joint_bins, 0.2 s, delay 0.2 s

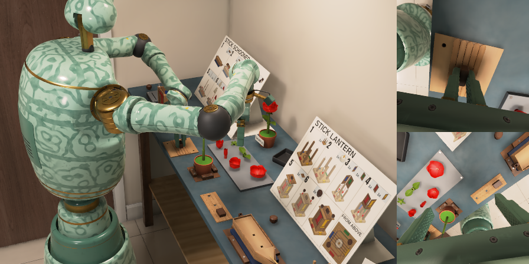R joints 117 61 -101 109 -117 113 -135, 460 -312 234, 0 0 -100, -58 -82 0, 110. L joints 92 15 -110 102 -126 84 -34, 412 28 21, 1 0 -100, 98 -17 1, 13. Torso joints 299. Base. Camera -393 -1575 1143, 41 75 -51, 88 -48 0

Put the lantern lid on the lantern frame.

128 128 128 128 128 128 128 255 144 134 136 139 140 139 123 0 128 128 128 128
